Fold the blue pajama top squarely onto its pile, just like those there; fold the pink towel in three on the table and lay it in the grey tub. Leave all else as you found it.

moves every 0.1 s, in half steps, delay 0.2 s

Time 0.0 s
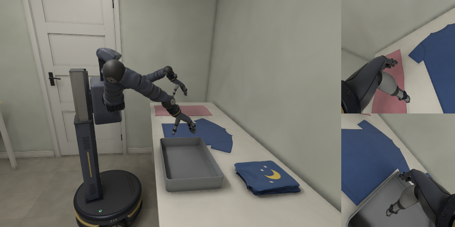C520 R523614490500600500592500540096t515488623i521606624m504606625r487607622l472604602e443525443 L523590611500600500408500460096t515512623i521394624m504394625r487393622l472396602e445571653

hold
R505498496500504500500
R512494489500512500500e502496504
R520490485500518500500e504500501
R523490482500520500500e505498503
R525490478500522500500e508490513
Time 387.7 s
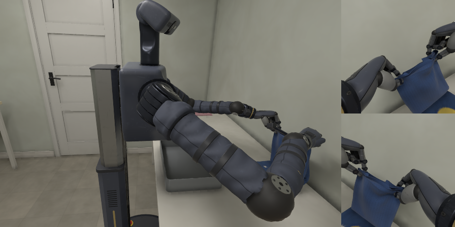C520 R642590419542575551573438530000t513538623i516556625m507545563r490543556l478542551e552572325 L636590453558575468421562502000t515465624i517449626m506455563r490457556l478458551e532586526

R460510491 L461512493
R460512491e475508480 L460512491
R461514493 L461514490
R461518493499500502500 L462518491499500502500
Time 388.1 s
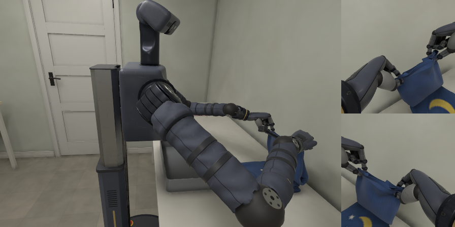C520 R634592417542575551573438530000t513538623i516556625m507545563r490543556l478542551e546575321 L627592452558575468421562502000t515465624i517449626m506455563r490457556l478458551e527590527

R464520492 L464520492500500503500e480512508
R464522492500500503500 L464522492500500503500
R464526492499498504500 L464526492500500503500
R466526493 L466528493499500504500
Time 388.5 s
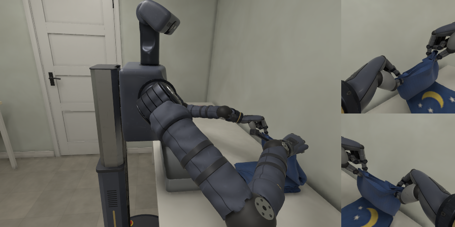C520 R626596415542575550573439530000t513538623i516556625m507545563r490543556l478542551e540578317 L619596450557576468421561502000t515465624i517449626m506455563r490457556l478458551e522594528

R467528494499500502500 L469528493
R470530494498500503500 L470528494500500503500
R473530493 L472528495
R475530494499500502500 L475530494500500503500
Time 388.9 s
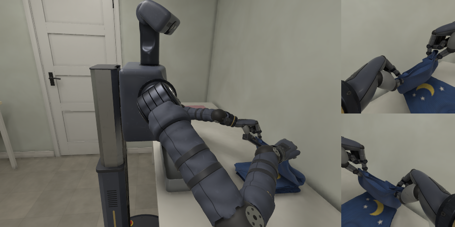C520 R618602414540577550575441531000t513538624i516556625m507545563r490543556l478542551e535580315 L612602449555577468419559502000t515465624i517449626m506455563r490457556l478458551e517598528

R475532497500500503500 L476532496
R478532497499500504500 L477532494500500503500e482508502
R479532495 L479532495499500504500e483508503
R481532496499500502500 L482532497
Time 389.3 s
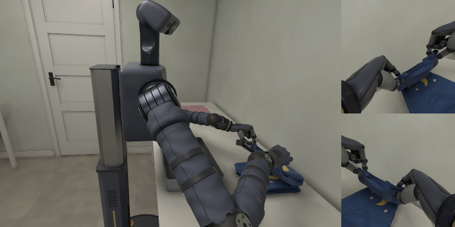C520 R613609413538578550576443531000t513538624i516556625m507545563r490543556l478542551e530583315 L606609448554578468418557502000t516465624i517449625m506455563r490457556l478458551e512601528

R482532497499500502500 L484532499500500503500
R487530498498500503500 L485530497500500503500
R490530498 L488530496499502504500
R490528498499500502500 L490528498
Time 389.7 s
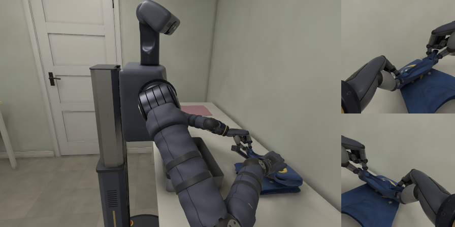C520 R609615412537579549577444532000t513538624i516556625m507545563r490543556l478542551e527586315 L603615447552579468417556502000t516465624i517449625m506455563r490457556l478458551e508603527

R490526498498500503500 L491526499500500503500
R491524499 L491524499
R493524500500500503500 L494522498500500503500
R496516499 L496514499
